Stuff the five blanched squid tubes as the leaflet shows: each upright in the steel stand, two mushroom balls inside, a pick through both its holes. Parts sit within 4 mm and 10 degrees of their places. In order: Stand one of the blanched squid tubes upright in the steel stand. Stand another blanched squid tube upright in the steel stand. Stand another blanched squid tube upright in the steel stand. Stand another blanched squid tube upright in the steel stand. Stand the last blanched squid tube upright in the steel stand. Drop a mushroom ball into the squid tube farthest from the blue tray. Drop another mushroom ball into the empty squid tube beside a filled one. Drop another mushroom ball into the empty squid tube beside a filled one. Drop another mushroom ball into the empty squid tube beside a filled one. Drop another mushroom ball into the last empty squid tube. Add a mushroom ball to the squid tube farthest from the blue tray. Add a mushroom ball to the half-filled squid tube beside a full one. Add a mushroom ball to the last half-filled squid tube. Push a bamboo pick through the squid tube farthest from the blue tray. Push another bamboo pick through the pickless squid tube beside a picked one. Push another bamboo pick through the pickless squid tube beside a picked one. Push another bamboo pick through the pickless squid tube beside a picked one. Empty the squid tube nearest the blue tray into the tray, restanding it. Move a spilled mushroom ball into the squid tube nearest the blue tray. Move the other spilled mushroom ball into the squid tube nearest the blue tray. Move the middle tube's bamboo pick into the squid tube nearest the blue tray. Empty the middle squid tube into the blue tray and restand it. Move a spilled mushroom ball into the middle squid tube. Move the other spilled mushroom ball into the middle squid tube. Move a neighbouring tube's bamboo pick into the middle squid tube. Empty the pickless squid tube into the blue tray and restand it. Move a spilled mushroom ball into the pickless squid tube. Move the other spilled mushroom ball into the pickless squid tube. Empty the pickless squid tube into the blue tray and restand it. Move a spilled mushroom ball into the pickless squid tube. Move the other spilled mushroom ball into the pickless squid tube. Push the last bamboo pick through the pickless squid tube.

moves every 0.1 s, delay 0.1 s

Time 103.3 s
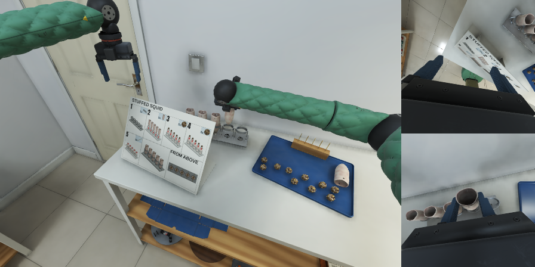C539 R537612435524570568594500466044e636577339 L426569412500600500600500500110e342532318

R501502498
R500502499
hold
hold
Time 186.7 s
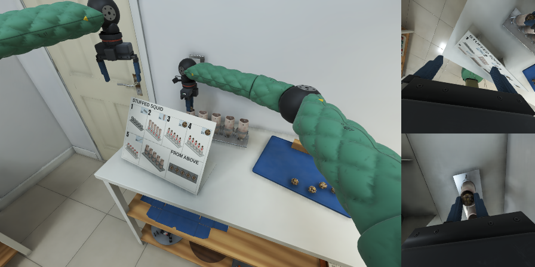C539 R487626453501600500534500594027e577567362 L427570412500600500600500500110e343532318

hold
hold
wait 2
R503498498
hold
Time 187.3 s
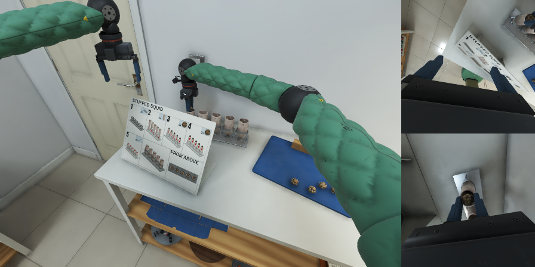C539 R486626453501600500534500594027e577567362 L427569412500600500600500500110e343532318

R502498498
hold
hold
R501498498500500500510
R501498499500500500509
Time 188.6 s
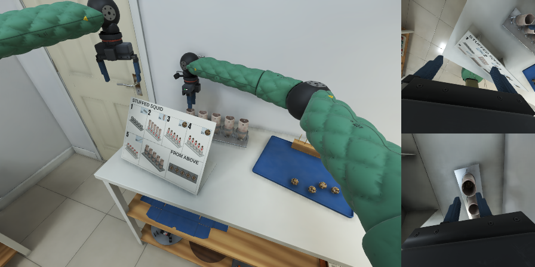C539 R491619449501600500534499594036e582563361 L427570411500600500600500500110e343532318

R544496465
R544498464
R542498463
R543499463
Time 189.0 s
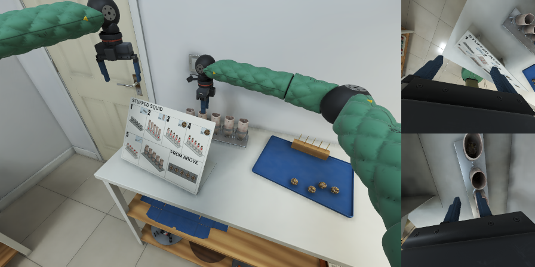C539 R508618435501600501534499594036e605564356 L427569412500600500600500500110e342532318

R543500464499500500503
R544501464
R543502464
R544503464
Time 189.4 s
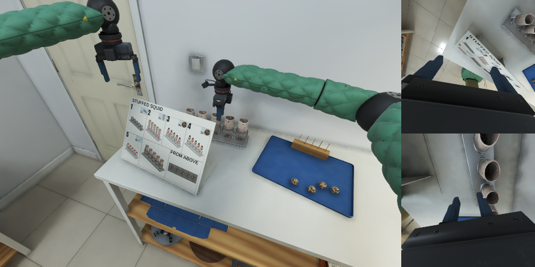C539 R526618420501600501534499594039e626565347 L426569412500600500600500500110e342532318

R543503464
R543504464e537502473
R542505464
R544505464
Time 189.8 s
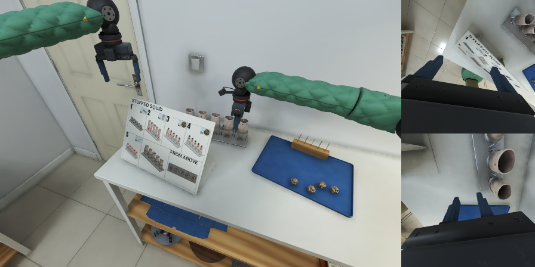C539 R541620407501600501534499594039e645566334 L426569412500600500600500500110e342532318

R543506464499500501503
R543506465
R543507465
R542508465
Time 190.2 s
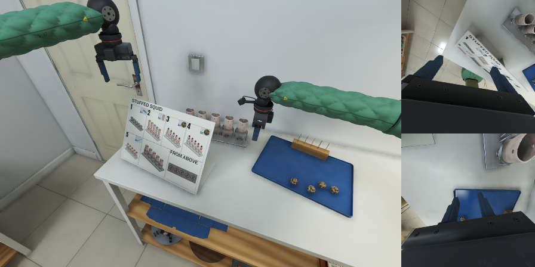C539 R561623391500600500534500594042e662566318 L426569412500600500600500500110e341532318

R542509465
R541509465e527497461
R541510465e526497459
R541510465
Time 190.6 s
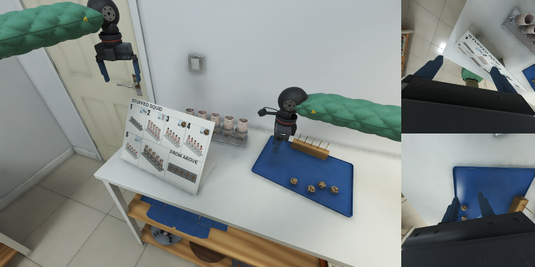C539 R579627377500600500534500594042e676566300 L426569412500600500600500500110e341532319

R541511465
R540511466
R540512466
R541513465
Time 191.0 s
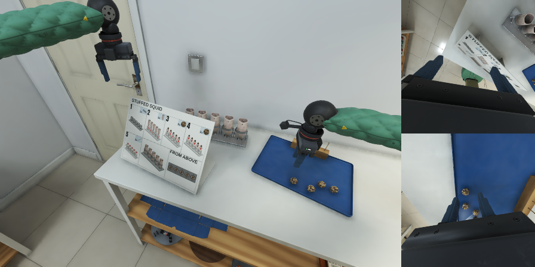C539 R594631365500600500534500594042e686565279 L426569412500600500600500500110e341532319

R538514467
R528518475
R519523483
R508521492
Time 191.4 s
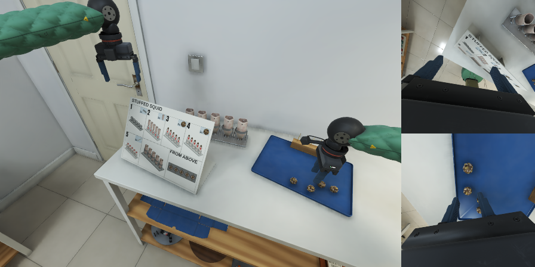C539 R610640352500600500534500594042e692563259 L426569413500600500600500500110e341532320

R502514498
R499506499
hold
hold
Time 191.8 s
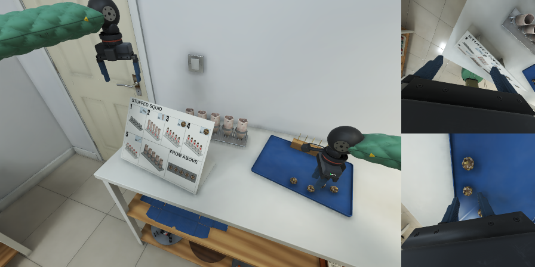C539 R612646350500600499534501594042e693564257 L426569413500600500600500500110e341532319

hold
hold
hold
R498498500
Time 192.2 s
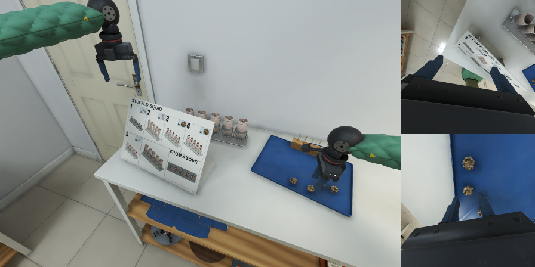C539 R612646350500600500534500594042e693564257 L426569413500600500600500500110e341532320

R497498501
hold
hold
hold
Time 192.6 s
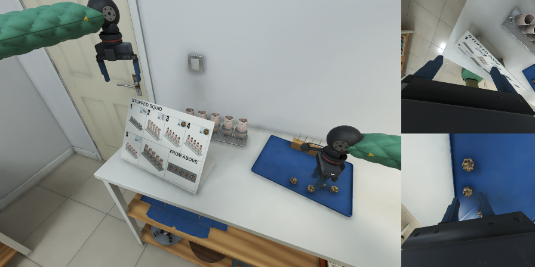C539 R611645351500600500534500594042e693564257 L426569413500600500600500500110e341532319

R499510498500500500497
R499520498
R499523499e497505512
R498520499501500500497
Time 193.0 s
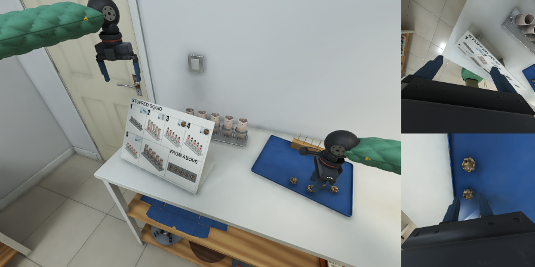C539 R611650351500600499534501594039e693565258 L426569413500600500600500500110e341532320

R499512499
R499504499500500500497
R500499499
hold
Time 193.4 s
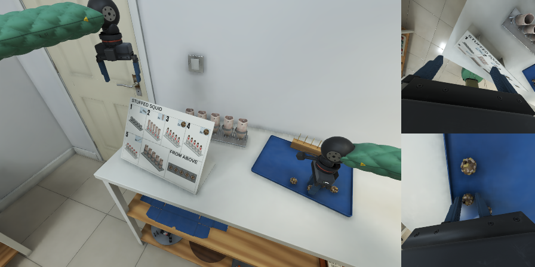C539 R611656351500600500534500594033e692566260 L426569413500600500600500500110e341532319

R499499499500500499497
hold
R499498499500500500497
hold
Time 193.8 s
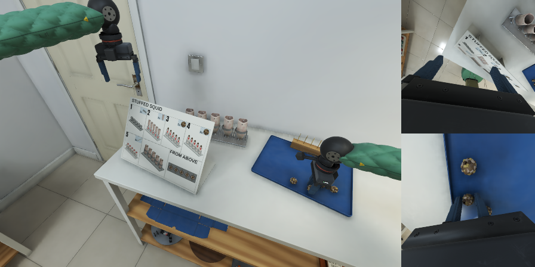C539 R611656351500600500534500594027e692566260 L426569413500600500600500500110e341532319

R499498499500500500497
hold
R499499499
R499501499
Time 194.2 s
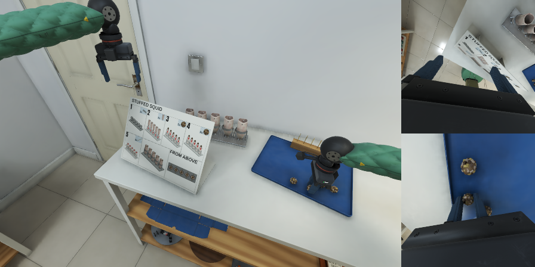C539 R611656351500600500534500594025e692566260 L426569413500600500600500500110e341532319

R499503499
R500503499500500500496
R500503498500500500509
R500502498500500500497
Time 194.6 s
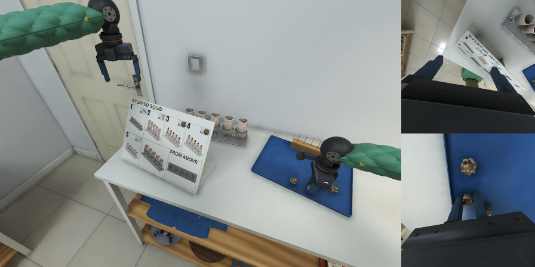C539 R611657351500600500534500594025e692566261 L426569413500600500600500500110e342532320

hold
hold
R499501499500500500509
R499501499500500500497
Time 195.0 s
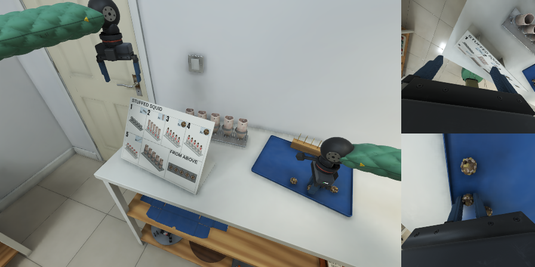C539 R611657351500600500534500594025e692566260 L426569413500600500600500500110e342532320

hold
hold
R499500499501500500496
R499500499501500500509
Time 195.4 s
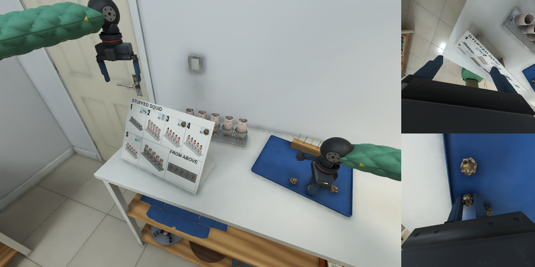C539 R611657351500600499534501594024e692567260 L426569413500600500600500500110e342532320

hold
R499498499
R499487499
R498474501
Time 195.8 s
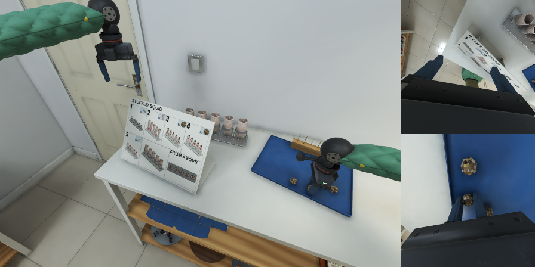C539 R611657351500600500534500594024e692566260 L426569413500600500600500500110e341532320

R490464507
R480462516
R469470526
R462482533e482505556
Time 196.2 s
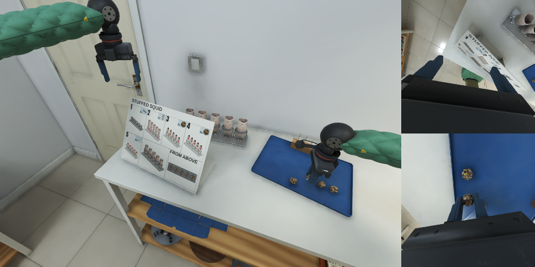C539 R607645354500600500534500594025e691565263 L426569413500600500600500500110e341532320

R459488535e478508559
R459488535e476507557
R460488533
R460487533
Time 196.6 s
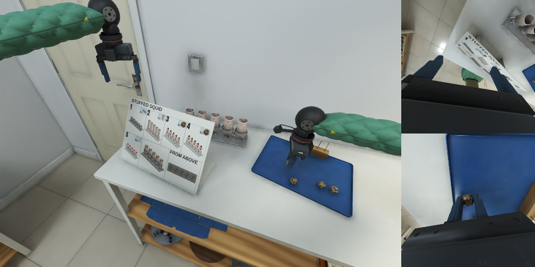C539 R591639368500600500534500594025e684567284 L426570413500600500600500500110e342532319

R458487534
R459488534
R459488535
R460489535e462502549
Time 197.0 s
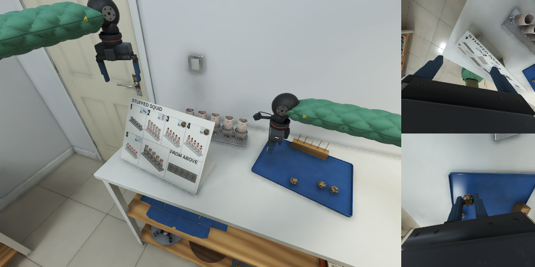C539 R572634385500600500534500594025e673569304 L426569412500600500600500500110e341532319

R460489535e461499547
R459487534
R461488533
R461488534
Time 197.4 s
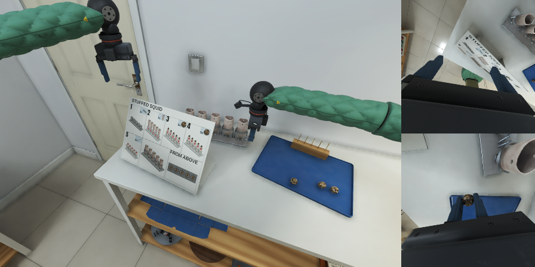C539 R555629400500600500534500594025e658569321 L426569412500600500600500500110e342532318

R460488535
R460488534
R461488534
R461488534
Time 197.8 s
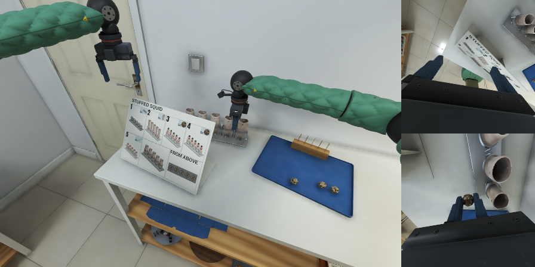C539 R538625415500600500534500594025e642568336 L426569412500600500600500500110e342532318

R461488534
R461488534
R461487534
R461488535
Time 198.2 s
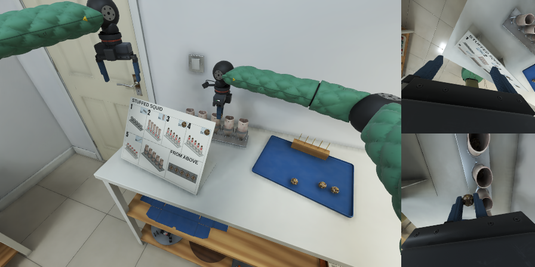C539 R522621430500600500534501594025e623566348 L426569412500600500600500500110e342532318

R461489535
R463493533
R473504524
R485515514
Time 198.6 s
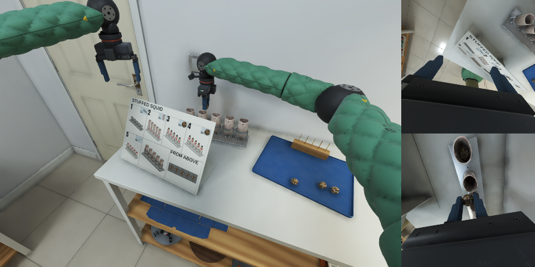C539 R506618444500600499534501594025e602564357 L426569412500600500600500500110e342532318

R496517505
R501512500
R502508498
R501505499
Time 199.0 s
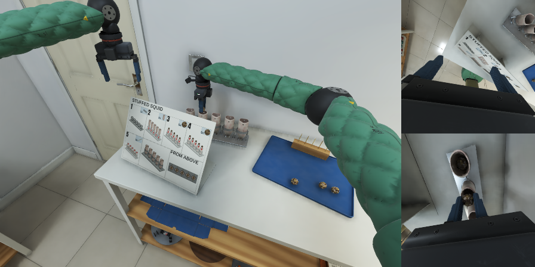C539 R503624446500600500534500594025e596567358 L427569411500600500600500500110e342532318

R500503499
R500502499
hold
hold
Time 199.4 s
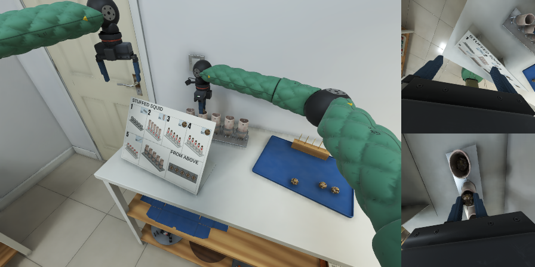C539 R503626447500600500534500594025e596568358 L426569412500600500600500500110e342532318

hold
hold
hold
R502498498
R503498497
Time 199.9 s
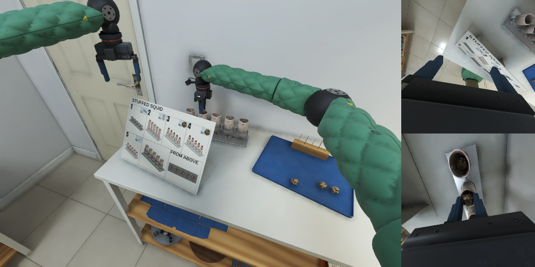C539 R503626447500600500534500594025e596568358 L427569412500600500600500500110e342532318

R503498498
hold
hold
R501498499500500500511
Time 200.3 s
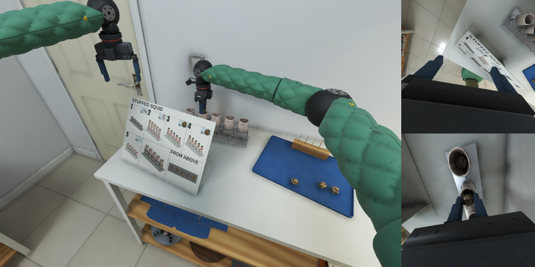C539 R504626446500600500534500594025e597568358 L426569412500600500600500500110e342532318

hold
hold
R501499498
hold
R501491498
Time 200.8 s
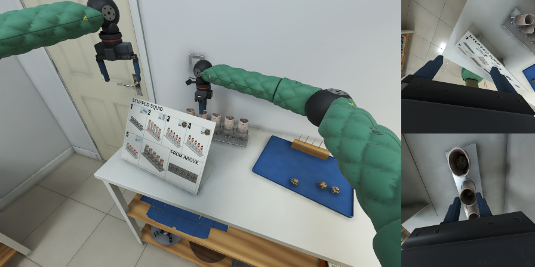C539 R504626446500600500534500594036e597568358 L426569412500600500600500500110e342532318

R501478499
R511475490
R525482476
R537491467
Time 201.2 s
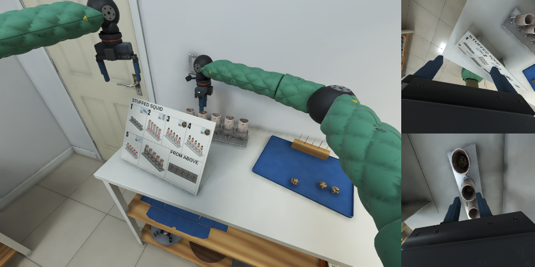C539 R505620445500600500534500594036e599565357 L427569411500600500600500500110e343532318

R542494463500500500503e543500484
R543498461
R541499461
R541501461
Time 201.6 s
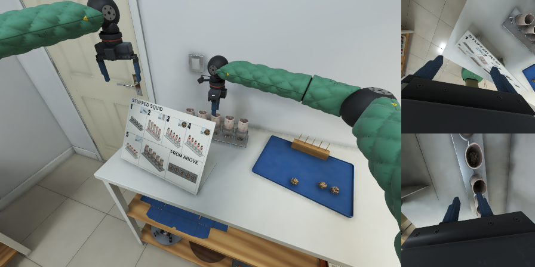C539 R521617431500600501534499594039e620564350 L427569412500600500600500500110e342532318

R541502461 L500499499
R542503461
R542504460
R542506461
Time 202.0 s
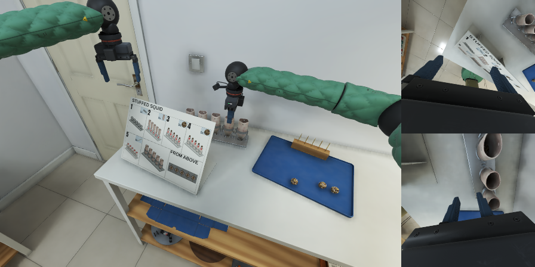C539 R535618417500600501534499594039e640565338 L426569412500600500600500500110e342532318

R541507462499500500503
R540508462
R541509462
R541510462e533502464
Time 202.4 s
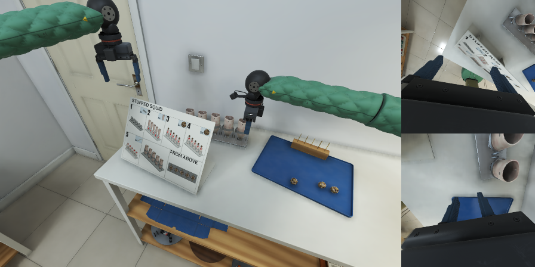C539 R554621399500600501534499594042e657566324 L426569412500600500600500500110e341532318

R540511462499500500500e530502464
R540511462e528502463
R539512463e526503462
R540513463e526502459
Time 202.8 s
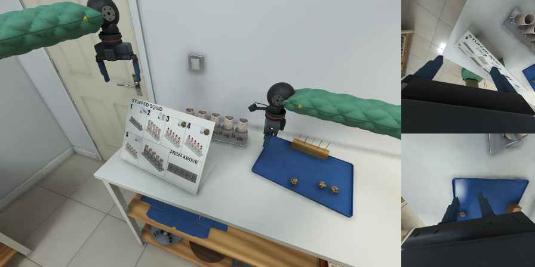C539 R571626384500600500534500594042e671566306 L426569412500600500600500500110e341532318

R538515463e523500460
R538516463e522501458
R538516463e520500457
R533520469
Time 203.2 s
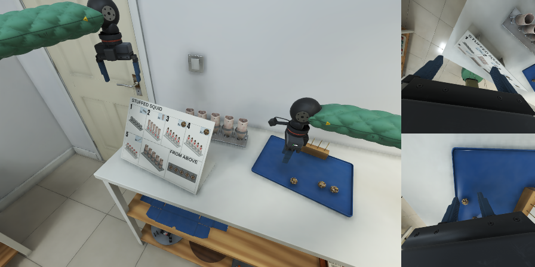C539 R587633369500600500534500594042e683566286 L426569412500600500600500500110e341532319

R522524479
R511523488
R503517496
R499510499
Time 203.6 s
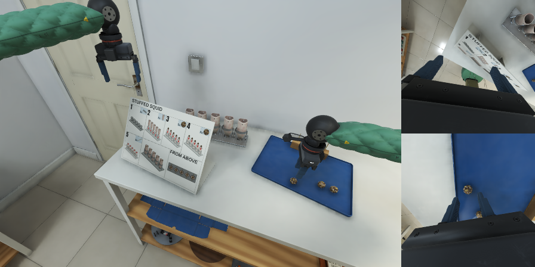C539 R598643360500600500534500594042e688567274 L426569413500600500600500500110e341532320

hold
hold
hold
hold
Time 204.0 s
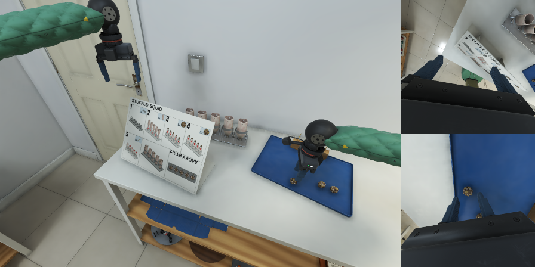C539 R598646359500600500534500594042e688568273 L426569413500600500600500500110e341532319

hold
R497499500
hold
hold
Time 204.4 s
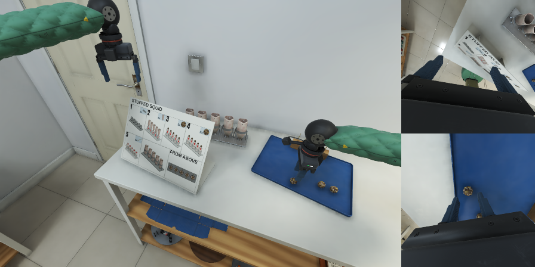C539 R598646360500600500534500594042e688568274 L426569413500600500600500500110e341532319

hold
R499508499500500500497
R499519499
R499524499
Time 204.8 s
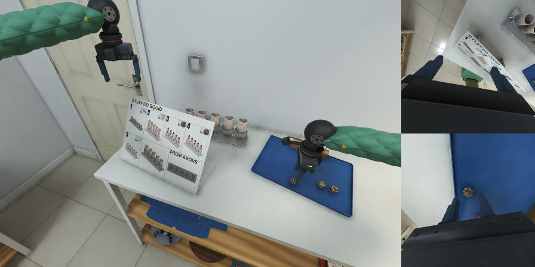C539 R597647360500600500534500594042e688568274 L426569413500600500600500500110e341532319

R499521499500500500497
R500512499
R499504499
hold
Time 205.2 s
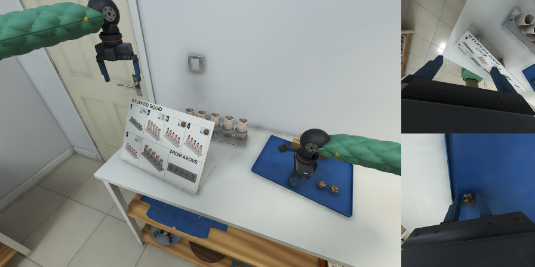C539 R597656360500600499534501594036e687571275 L426569413500600500600500500110e341532319

R499498499
R500499499500500500497
hold
R499498499500500500497
